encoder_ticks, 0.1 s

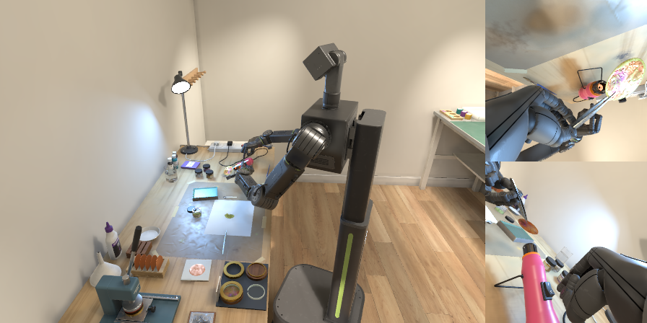R joints 33 35 -23 45 117 -57 -94, 609 -311 853, 35 40 -85, 56 64 53, 0, tips 18 37 68, 14 40 105, 5 37 62, -8 34 56, -19 32 50. L joints 28 8 -54 71 101 -27 130, 528 -148 899, 55 -76 33, 23 53 82, 0, tips 12 -33 104, 20 -46 105, 5 -45 105, -8 -36 47, -18 -36 43. Torso joints 789. Base. Camera -188 1198 1693, 42 -78 -46, -89 -46 -3
2424,2450,1789,2565,3381,1403,977,0,18,37,68,14,40,105,5,37,62,-8,34,56,-19,32,50,2369,2137,1436,2854,3197,1745,3529,0,12,-33,104,20,-46,105,5,-45,105,-8,-36,47,-18,-36,43,789,0,0,2048

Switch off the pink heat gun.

2425,2450,1789,2564,3381,1403,978,0,18,37,68,14,40,105,5,37,63,-8,34,56,-18,32,50,2369,2137,1436,2854,3197,1745,3529,0,13,-45,100,18,-39,102,4,-40,102,-8,-36,47,-18,-36,43,789,0,0,2048
